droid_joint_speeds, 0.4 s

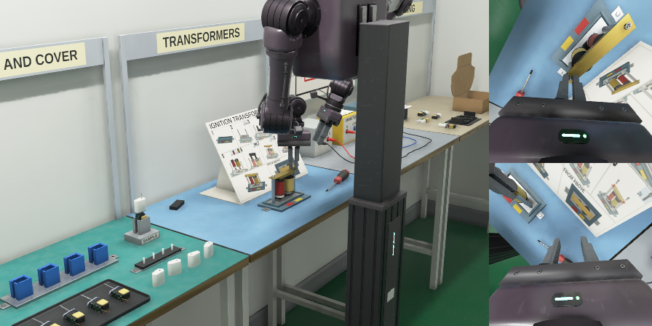R joints -38 97 -24 120 -9 -7 53, 286 -312 162, 27 33 -91, 77 -63 0, 40. L joints 10 -7 -53 78 -70 -86 -109, 266 -119 116, 0 0 -100, 79 62 0, 7. Torso joints 946. Base. Camera -913 1665 774, 59 -75 -29, -79 -61 -1

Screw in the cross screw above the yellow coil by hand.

[0.00, -0.01, 0.01, 0.00, -0.01, 0.00, -0.01, 0.64, 0.02, 0.00, -0.02, -0.01, -0.02, 0.03, -0.74, 0.80, 0.002, 0.000, 0.000, 0.000]
